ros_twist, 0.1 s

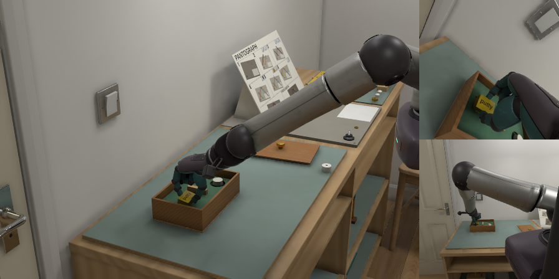R 651 248 77, 19 -15 -97, 95 -21 22, 15, tips 15 26 124, 15 67 125, 7 45 63, -10 43 56, -22 42 51. Base. Camera 266 1434 768, 24 -88 -40, -97 -26 -2

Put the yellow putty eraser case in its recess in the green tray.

twist: {linear: {x: -0.005, y: -0.010, z: -0.008}, angular: {x: 0.41, y: -0.03, z: 0.08}}
gripper: {position: 0.000}
thumb: {thumb_x: 0.000, thumb_y: 0.000, thumb_z: 0.000}
index: {index_x: 0.000, index_y: 0.000, index_z: 0.000}
middle: {middle_x: 0.000, middle_y: 0.000, middle_z: 0.000}
ring: {ring_x: 0.000, ring_y: 0.000, ring_z: 0.000}
little: {little_x: 0.000, little_y: 0.000, little_z: 0.000}
cmd_vel: {linear: {x: 0.000, y: 0.000}, angular: {z: 0.00}}
